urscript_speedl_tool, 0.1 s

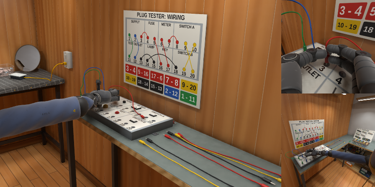R -155 463 1480, 27 14 95, 96 -2 -27, 0, tips 0 -14 160, 15 5 160, -15 11 160. Base. Camera 546, 0 30 95, 100 -1 0

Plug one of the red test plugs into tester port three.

speedl(in_tool([-0.019, -0.001, 0.002, 0.00, 0.00, 0.00]), a=5)
rq_move(255)
set_thumb([0.000, 0.011, -0.010])
set_index([0.000, 0.000, 0.000])
set_middle([0.000, -0.010, -0.009])
set_base([0.000, 0.000, 0.00])
